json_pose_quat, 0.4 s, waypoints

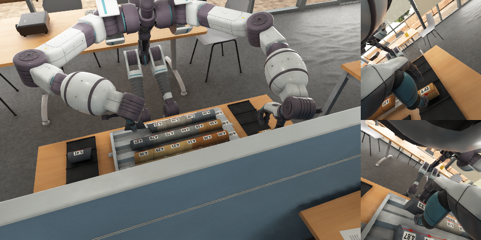R 620 -198 101, -9 3 -100, -98 17 9, 41, tips 22 27 153, 30 88 154, 6 89 154. L 819 366 82, -3 -1 -100, 100 -4 -3, 48, tips 22 -24 153, 30 -92 155, 6 -92 154. Base. Camera 1406 -232 873, -67 21 -71, 31 95 -1
{"right": {"position": [0.620, -0.198, 0.101], "rotation": [0.025, 0.642, -0.766, -0.038], "gripper": 0.041, "thumb": [0.022, 0.027, 0.153], "index": [0.030, 0.088, 0.154], "middle": [0.006, 0.089, 0.154]}, "left": {"position": [0.819, 0.366, 0.082], "rotation": [0.004, -0.721, -0.693, 0.014], "gripper": 0.048, "thumb": [0.022, -0.024, 0.153], "index": [0.030, -0.092, 0.155], "middle": [0.006, -0.092, 0.154]}, "base": [0.000, 0.000, 0.000]}

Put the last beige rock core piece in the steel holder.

{"right": {"position": [0.609, -0.193, 0.097], "rotation": [0.034, 0.708, -0.704, -0.036], "gripper": 0.026, "thumb": [0.024, 0.055, 0.145], "index": [0.029, 0.069, 0.150], "middle": [0.006, 0.079, 0.152]}, "left": {"thumb": [0.021, -0.023, 0.153]}}
